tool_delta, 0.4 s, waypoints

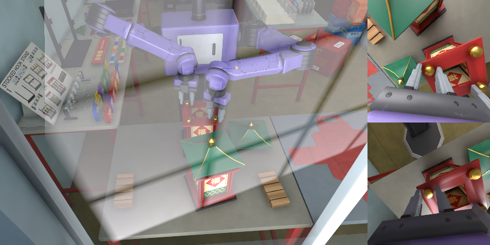R -14 758 922, 0 100 0, 98 0 -21, 36. L 102 758 817, 0 100 0, -84 0 54, 36. Base. Camera 971, -3 69 72, 100 4 0

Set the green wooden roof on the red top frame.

R462482468500500500500 L476484468500500471500 B500500500
